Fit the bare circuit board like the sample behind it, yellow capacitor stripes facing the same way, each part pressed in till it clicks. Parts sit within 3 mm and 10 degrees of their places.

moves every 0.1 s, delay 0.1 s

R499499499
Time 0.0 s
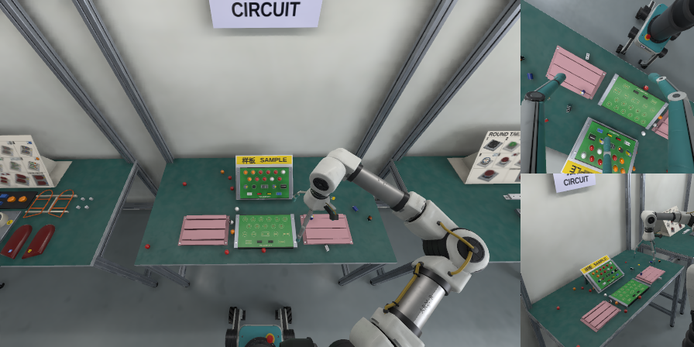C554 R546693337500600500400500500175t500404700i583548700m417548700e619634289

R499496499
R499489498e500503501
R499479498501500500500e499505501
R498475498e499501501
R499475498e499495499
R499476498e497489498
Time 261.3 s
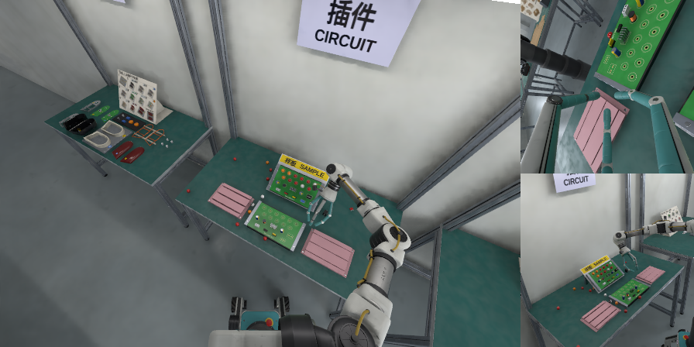C554 R564754358457571444544571556033t500477700i520511700m480511699e608681310

hold
hold
R500497499506495501500
R501496499512489502500
R503496499517485503500
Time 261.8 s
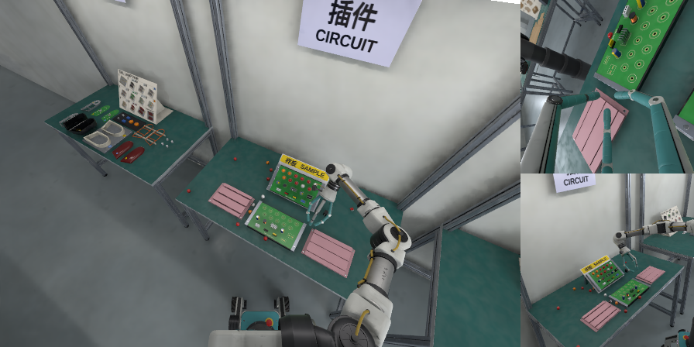C554 R564754358458572445541569559033t500477700i520511700m480511699e609681309

R503498500518484503500
R504499500517484503500
R503499501517483503500
R503499500516483502500
R502500500516482501500
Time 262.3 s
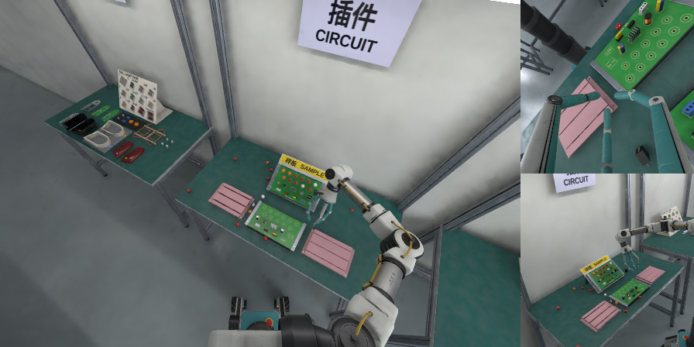C554 R566755360467584456520551583033t500477700i520511700m480511699e615679304

R502500500516482501500
R502500500515481500500
R503500500515481500500
R503501499514481499500
R503501500514481499500
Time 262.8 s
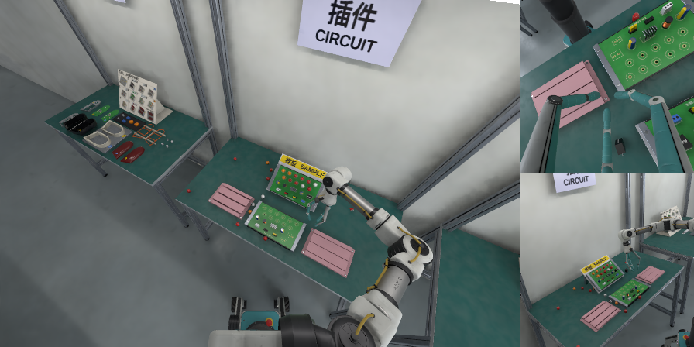C554 R568756361477592469494530595033t500477700i520511700m480511699e620678299

R502501500513481498500
R502501500513480497500e508496491
R502501500512480497500
R502501500512479496500
R502501500512480496500
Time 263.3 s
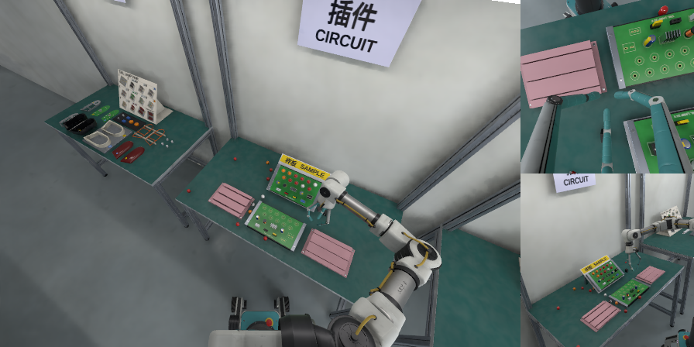C554 R571757363487598483466512593033t500477700i520511700m480511699e623677295

R503502499511480495500
R503502500511479495500
R502502500510479494500
R502502500510479493500
R502502500509479492500
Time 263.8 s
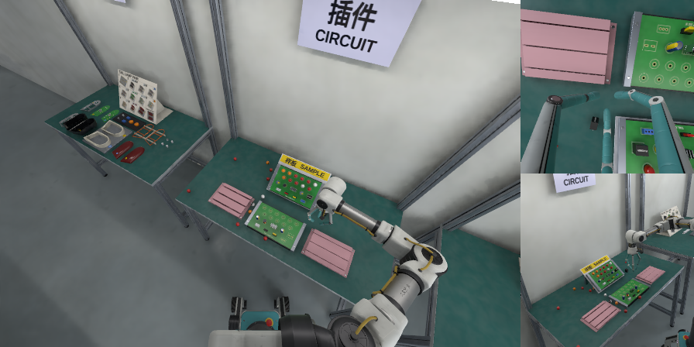C554 R573759364498600497439501579033t500477700i520511700m480511699e626677291

R502502499509479492500
R502502500508480492500
R502502500508480491500
R502502500507480490500
R502502500507479490500
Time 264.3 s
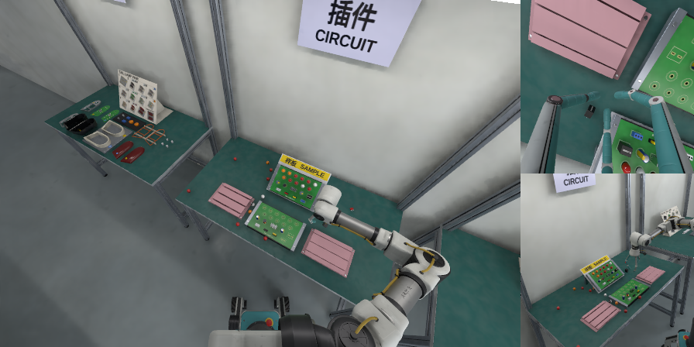C554 R575760365510599511417502556033t500477700i520511700m480511699e628678289

R502503500507479489500e503499495
R502503500507480489500
R502503500506480488500
R502503500505481487500
R502503500505481487500
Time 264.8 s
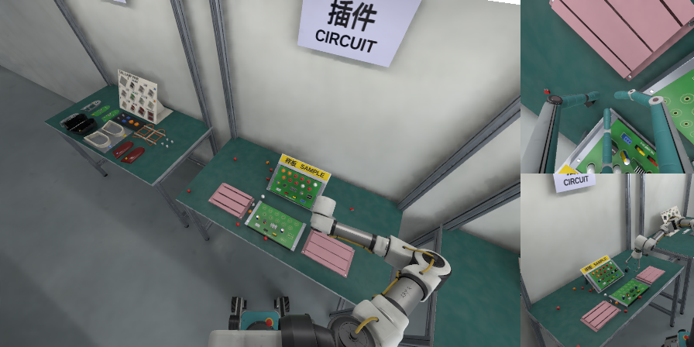C554 R577762367520595525405513528033t500477700i520511700m480511699e628678287

R502503500504481486500
R502503500504481486500
R502504501504481485500
R502504501503482485500
R502504501503482484500
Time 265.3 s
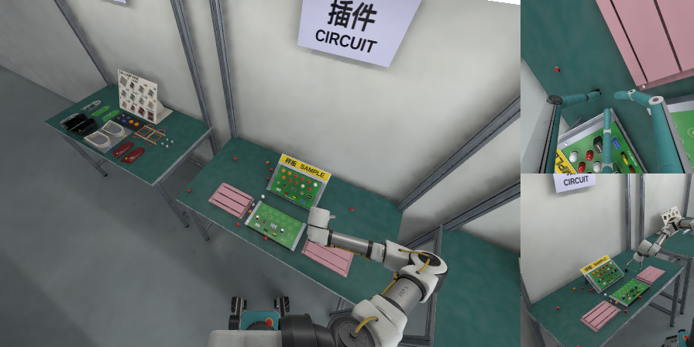C554 R580763368531587538405533501033t500477700i520511700m480511699e628680287

R502503501502483483500
R502503500502483483500
R502503501502484483500
R502504501502484482500
R502505501501484482500e496503505
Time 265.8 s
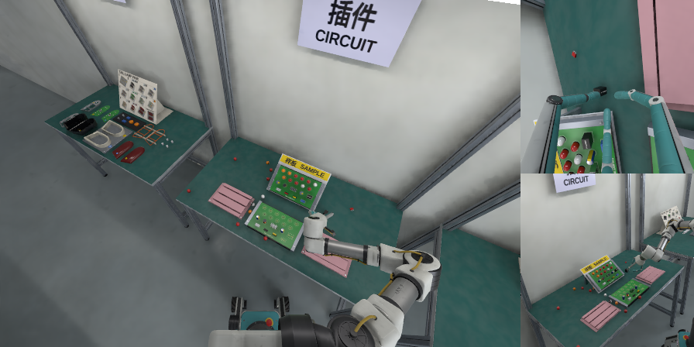C554 R581765370540577550419555479033t500477700i520511700m480511699e627683288

R502505501500485481500
R503504502500486481500
R502504501500486481500
R502504502500487480500
R502504502500487480500
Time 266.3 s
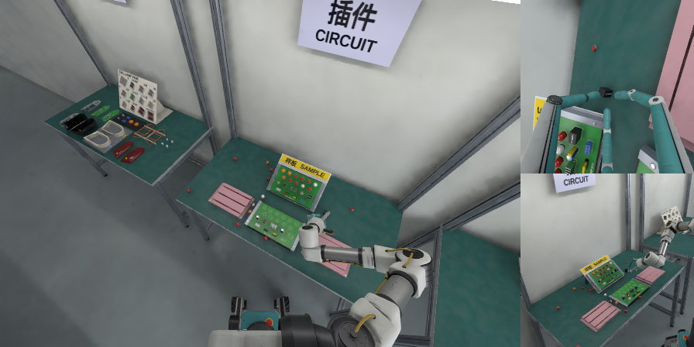C554 R583766372548564560445575463033t500477700i520511700m480511699e624685291

R503505504499490483500
R504505505499493488500
R504504504500496493500
R501501502
hold
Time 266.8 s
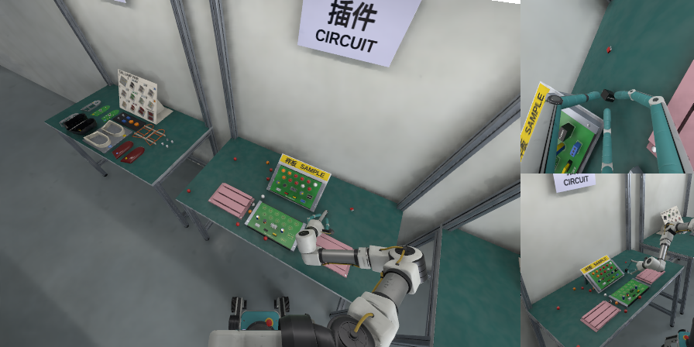C554 R586768374552554566466584457033t500477700i520511700m480511699e621688293

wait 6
R499499500
hold
hold
hold
R499485499
R499472499
R499473499
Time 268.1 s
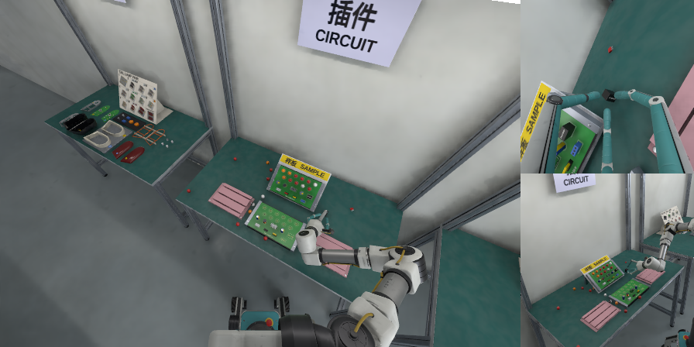C554 R585766374552554566466584457033t500477700i520511700m480511699e621688293

R500484499
hold
hold
hold
hold
B505493500
